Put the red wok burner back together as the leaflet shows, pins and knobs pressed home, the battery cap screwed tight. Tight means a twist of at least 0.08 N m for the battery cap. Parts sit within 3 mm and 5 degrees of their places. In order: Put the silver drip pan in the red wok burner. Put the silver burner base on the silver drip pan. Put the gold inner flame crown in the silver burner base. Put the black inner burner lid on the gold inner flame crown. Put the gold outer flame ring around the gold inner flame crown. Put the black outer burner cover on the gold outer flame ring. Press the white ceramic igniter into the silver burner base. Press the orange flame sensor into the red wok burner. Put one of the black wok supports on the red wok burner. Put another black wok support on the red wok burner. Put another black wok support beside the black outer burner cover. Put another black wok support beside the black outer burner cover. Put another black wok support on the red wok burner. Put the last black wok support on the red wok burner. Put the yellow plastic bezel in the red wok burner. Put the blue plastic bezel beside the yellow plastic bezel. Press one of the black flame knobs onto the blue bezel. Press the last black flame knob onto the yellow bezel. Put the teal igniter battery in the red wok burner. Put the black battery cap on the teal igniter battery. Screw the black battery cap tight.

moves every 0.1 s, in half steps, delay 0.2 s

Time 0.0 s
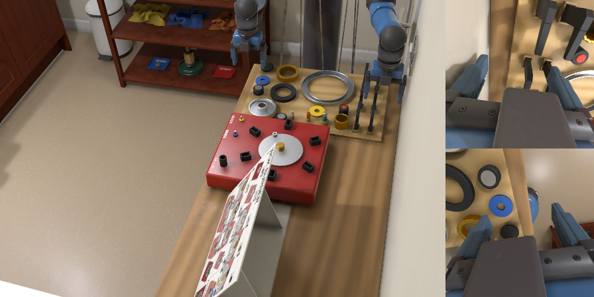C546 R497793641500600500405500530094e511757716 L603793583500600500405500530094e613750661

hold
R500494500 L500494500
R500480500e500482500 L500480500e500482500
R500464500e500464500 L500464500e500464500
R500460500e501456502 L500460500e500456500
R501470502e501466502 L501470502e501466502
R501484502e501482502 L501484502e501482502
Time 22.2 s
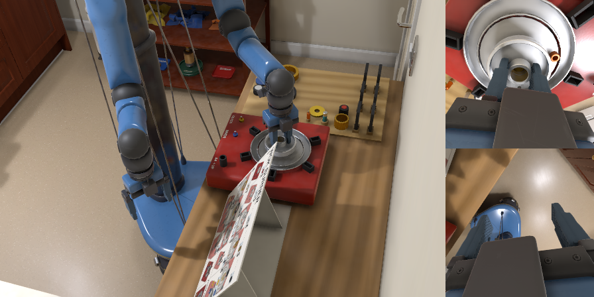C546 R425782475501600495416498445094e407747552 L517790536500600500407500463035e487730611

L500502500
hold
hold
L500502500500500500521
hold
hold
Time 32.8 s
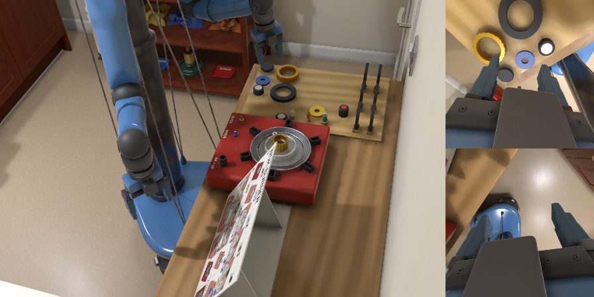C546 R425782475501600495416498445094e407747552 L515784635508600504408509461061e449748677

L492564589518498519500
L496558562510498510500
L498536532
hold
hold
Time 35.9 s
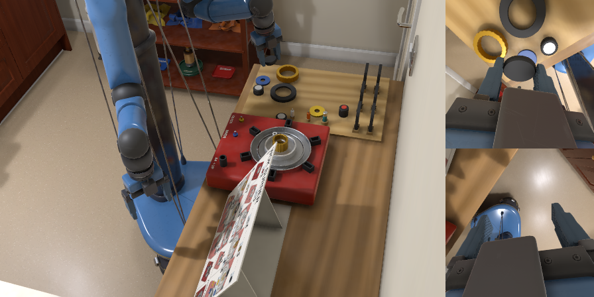C546 R425782475501600495416498445094e407747552 L515782629513599504409513461048e451749677

L504480371483502501500
L502494369488502504500
L502498369492502506500
L502498372496502508500
L502498375502502512500
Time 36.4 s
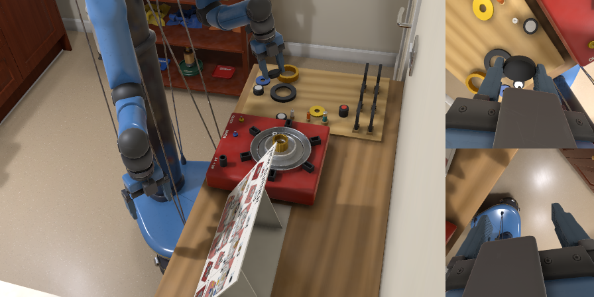C546 R425782475501600495416498445094e407747552 L516773596516598488409510461048e467751663

L502498375506502513500
L502498375509500511500
L501500381513500510500
L502502403520502512500
L501502428524502514500
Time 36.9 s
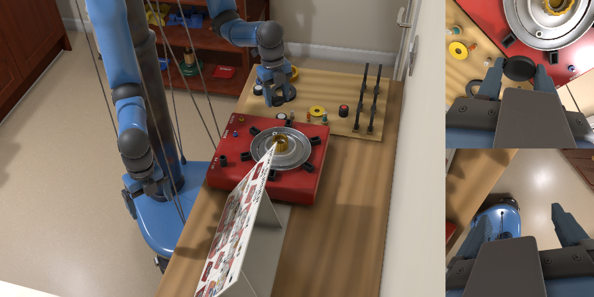C546 R425782475501600495416498445094e407747552 L517773562506599491408503462048e480744634

L501502440526500513500
L500510446524500511500
L499534457520500509500
L500550472512500506500
L500532487504500502500
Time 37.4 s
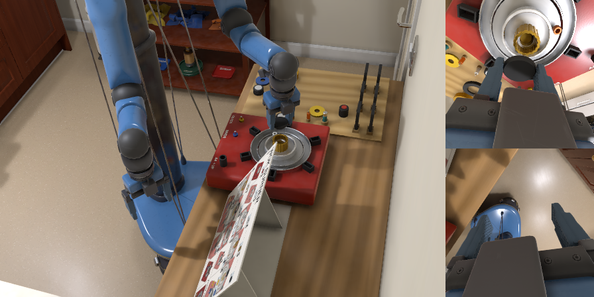C546 R425782475501600495416498445094e407747552 L516775541495599514407500463048e489726606

L500508497
hold
hold
hold
L501512502
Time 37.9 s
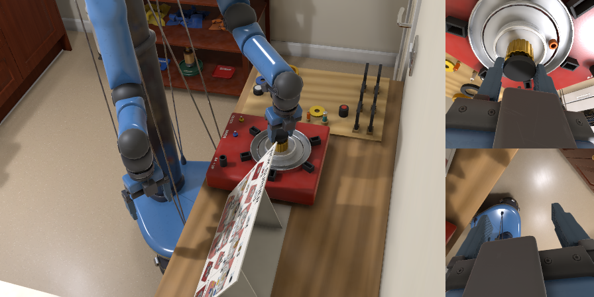C546 R425782475501600495416498445094e407747552 L516782537492598520407500463048e491719599

L501524502
L501518502
hold
hold
L498500501500498500540
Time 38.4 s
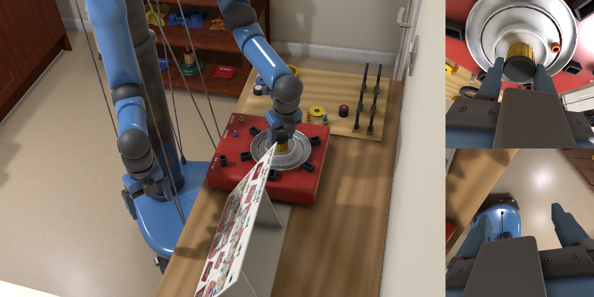C546 R425782475501600495416498445094e407747552 L517786537492598520407500463048e492718599

L498500501500500500540
L500500500500500500540
L500500500500500500540
L500500500500500500540
L500500500500500500529
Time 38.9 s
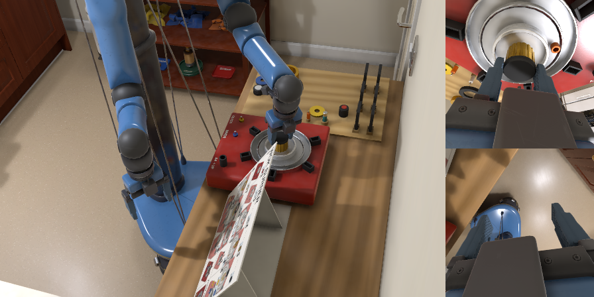C546 R425782475501600495416498445094e407747552 L516786537492598520407500463051e492718599

hold
hold
L500494503
L502474519
L506456536497498497500
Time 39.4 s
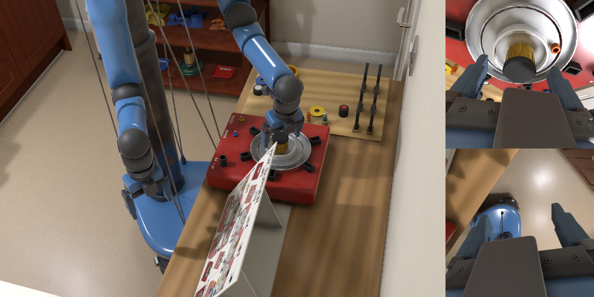C546 R425782475501600495416498445094e407747552 L516786537492598520407500463094e492718599

L509466552489496493500
L510486564481494489500
L511498571478494489500
L513500580478494489500
L516500600480494488500
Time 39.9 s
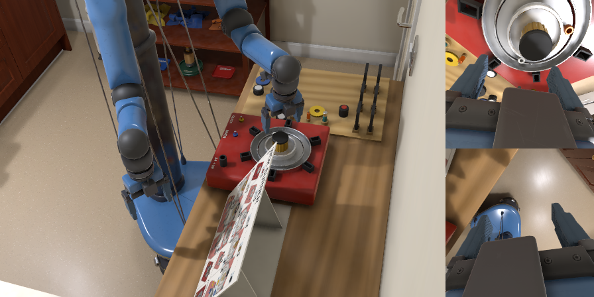C546 R425782475501600495416498445094e407747552 L518779547496599512408501460094e488732613

L520500620484492487500
L520502630488490489500
L520506633494490492500
L519514631500490497500
L516524631507490502500
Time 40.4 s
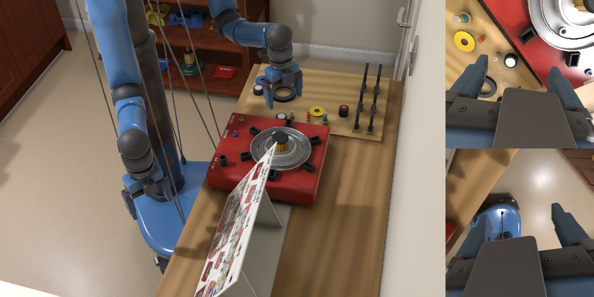C546 R425782475501600495416498445094e407747552 L523779576507600494412503453094e479747643

L515532630511492504500
L516538628511492507500
L515542627509490508500
L514544628506490508500
L514542628503490507500
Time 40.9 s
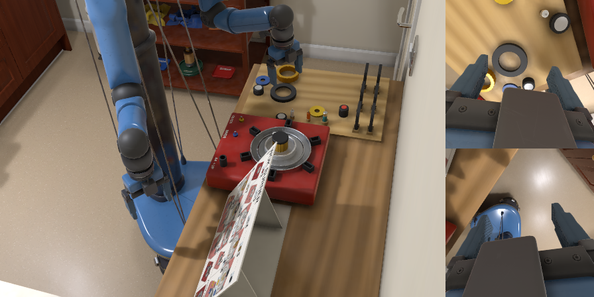C546 R425782475501600495416498445094e407747552 L528785611505600499416504446094e467751662

L515542617501492504500
L511548594500494500500
L508544563500496500500
L504524530500498500500
hold
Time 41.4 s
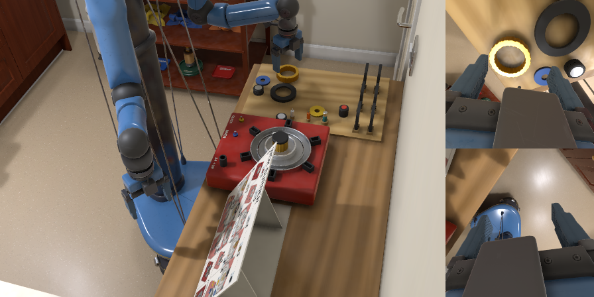C546 R425782475501600495416498445094e407747552 L531797643500600500420500440094e456750667

hold
hold
L503522500
L503542500
L502544499
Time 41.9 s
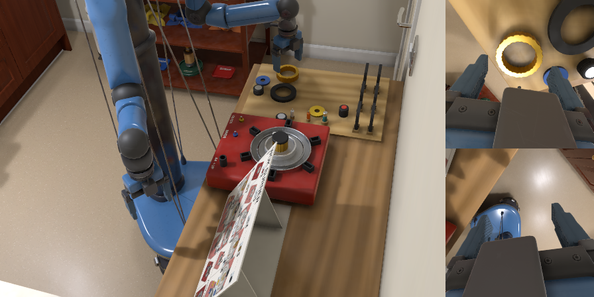C546 R425782475501600495416498445094e407747552 L532800646500600500421500439094e455750667

L500536500
L500520500
hold
hold
hold
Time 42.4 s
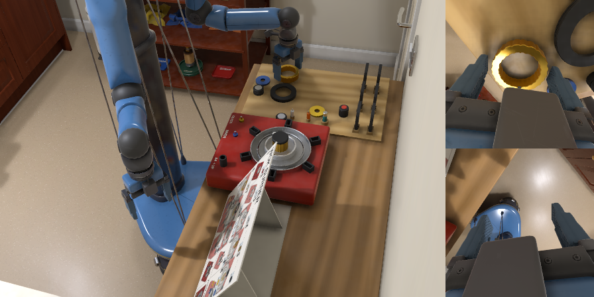C546 R425782475501600495416498445094e407747552 L532810646500600500421500439094e455750667

hold
L500500500500500500460
L500500500500500500460
L500500500500500500460
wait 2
L498500501500500500460
L498500501500500500490
L500500500500500500490
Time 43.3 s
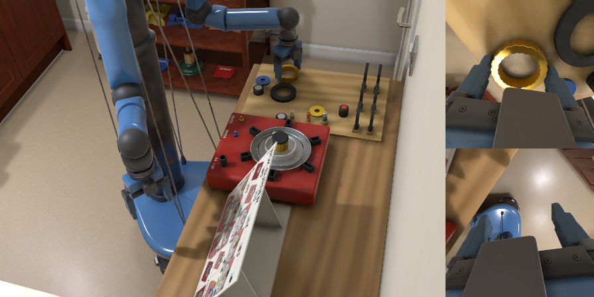C546 R425782475501600495416498445094e407747552 L532810646500600500421500439083e455750667

L498480494502500499490
L496446483
L496412467498502494500
L498388450494504487500
L495384437491504482500
L494390425489506483500
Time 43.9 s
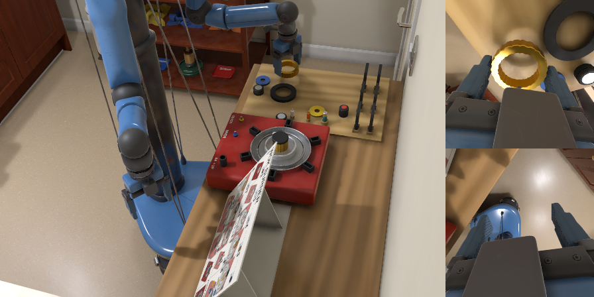C546 R425782475501600495416498445094e407747552 L531799642502600500420502440083e455750668

L491412409487508487500
L489442388487508490500
L486468372488510494500
L483486367492510499500
L481496366495510504500
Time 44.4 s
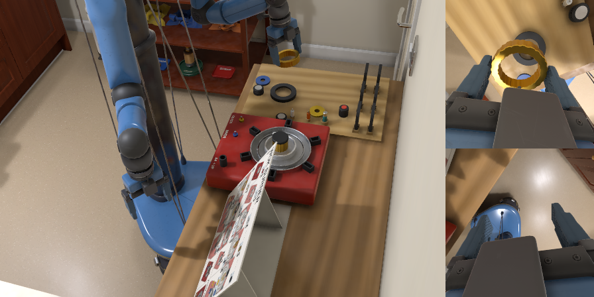C546 R424782475501600495416498445094e407747552 L529774620516598490418507444083e461751667

L480498367498510507500
L480498367501510507500
L481498369502510506500
L480496370506510508500
L478496371510510510500
